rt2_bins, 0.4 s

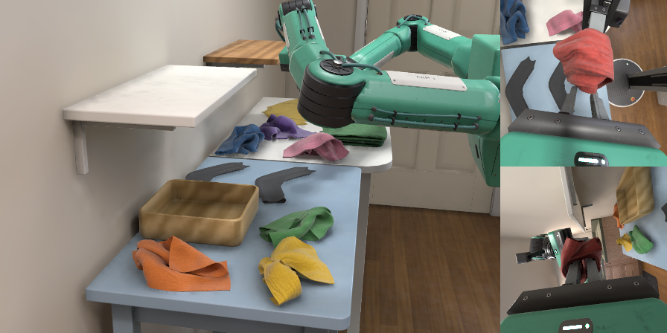R 510 -87 1077, 31 95 4, 0 5 -100, 12. L 525 -34 1052, -13 -40 -91, -95 31 1, 27. Base. Camera 376 1408 1328, 19 -93 -31, -98 -21 1

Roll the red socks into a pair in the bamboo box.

0 123 110 127 128 128 128 225 128 128 128 128 128 128 192 128 128 128
